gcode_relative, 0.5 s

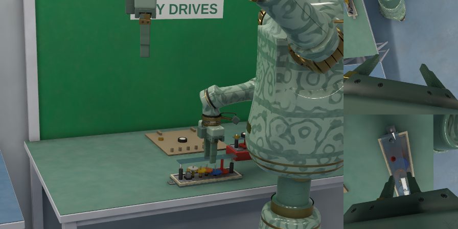R 219 -283 877, -1 0 -100, -34 94 0, 33. L 443 241 1336, 0 0 -100, 0 100 0, 110. Base. Camera 435 1553 1550, -4 -96 -27, -100 4 3

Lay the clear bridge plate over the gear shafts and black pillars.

T1 G91 G1 X0.8 Y1.4 Z-9.8 A-0.1 B-0.1 C0.3 S0.0
